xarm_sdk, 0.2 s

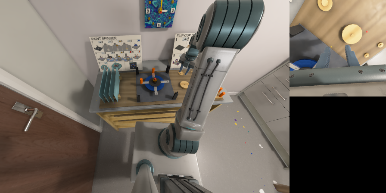R 528 -106 142, 0 0 -100, -57 -82 0, 35. Base. Camera -9 153 660, 51 3 -86, 5 -100 0
arm.set_servo_cartesian([528.2, -106.4, 142.0, -179.9, 0.0, -34.7])
arm.set_gripper_position(269)
base.move(0.0, 0.0, 0.0)

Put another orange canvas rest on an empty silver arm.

arm.set_servo_cartesian([512.9, -161.1, 139.9, -180.1, 0.0, -34.8])
